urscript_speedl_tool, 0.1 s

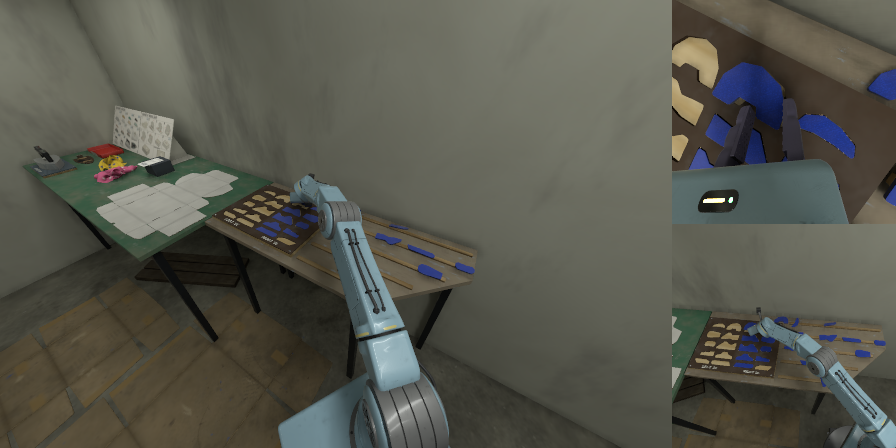R -130 566 902, -9 72 69, 99 2 12, 34. Head -26 38. Camera 620, 0 62 79, 100 0 0

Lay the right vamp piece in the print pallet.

speedl(in_tool([-0.024, 0.002, 0.025, 0.00, 0.00, 0.00]), a=5)
rq_move(144)
set_head([0.00, 0.00])
